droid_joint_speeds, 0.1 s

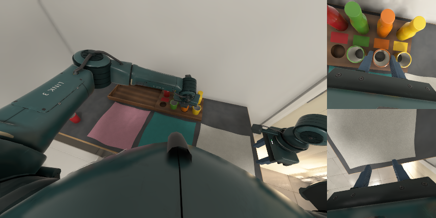R joints 28 94 -54 134 73 -70 -33, 274 -360 76, 1 -2 -100, 98 -19 2, 56. L joints 86 3 -108 83 -118 63 -105, 512 -75 75, 42 -12 -90, -27 -96 0, 44. Torso joints 503. Base. Head 6 52. Camera 104 8 529, 62 6 -78, 10 -99 0

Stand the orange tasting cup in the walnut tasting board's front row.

[0.00, 0.00, 0.00, 0.00, 0.00, 0.00, 0.00, 0.49, -0.04, -0.01, -0.03, -0.02, -0.04, -0.03, 0.02, 0.62, 0.000, 0.000, 0.000, 0.00, 0.00, 0.00]
